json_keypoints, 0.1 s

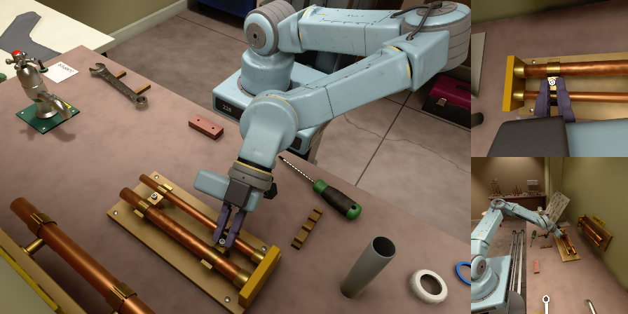R 586 253 67, 74 13 -66, 16 -99 -2, 9. Camera 783 394 530, -55 -37 -75, -59 81 3
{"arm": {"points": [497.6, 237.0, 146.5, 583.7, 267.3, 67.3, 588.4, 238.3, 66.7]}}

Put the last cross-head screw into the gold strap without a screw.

{"arm": {"points": [497.6, 237.0, 145.5, 582.9, 272.3, 66.4, 589.2, 233.3, 65.6]}}
